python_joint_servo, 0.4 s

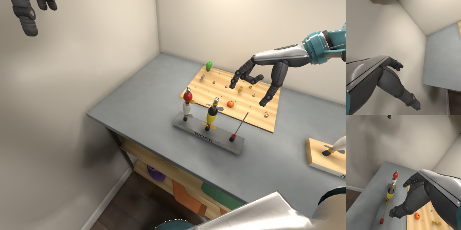R joints 94 100 -73 127 117 -58 5, 368 -311 1063, -12 36 -93, 90 44 5, 50, tips 15 1 125, 15 90 126, 6 44 74. L joints 118 19 -63 94 70 -115 58, 500 92 1245, 3 14 -99, -100 6 -2, 96, tips 15 12 123, 21 -106 124, 4 -106 125. Torso joints 277. Base. Head -19 50. Camera 153 -25 1327, 60 -21 -77, -33 -95 0
right.servo_j([1.634, 1.747, -1.277, 2.222, 2.044, -1.011, 0.085])
right.gripper.move(0.050)
right.move_thumb(0.015, 0.001, 0.125)
right.move_index(0.015, 0.090, 0.126)
right.move_middle(0.006, 0.044, 0.074)
left.servo_j([2.067, 0.340, -1.099, 1.633, 1.224, -1.999, 1.019])
left.gripper.move(0.096)
left.move_thumb(0.015, 0.012, 0.123)
left.move_index(0.021, -0.106, 0.124)
left.move_middle(0.004, -0.106, 0.125)
torso.move(0.277)
base.move(0.000, 0.000, 0.000)
head.move(-0.333, 0.880)

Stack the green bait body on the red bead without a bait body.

right.servo_j([1.554, 1.618, -1.271, 2.123, 1.725, -0.901, 0.459])
right.gripper.move(0.036)
right.move_thumb(0.015, 0.011, 0.124)
right.move_index(0.015, 0.081, 0.125)
right.move_middle(0.006, 0.044, 0.075)
head.move(-0.330, 0.880)
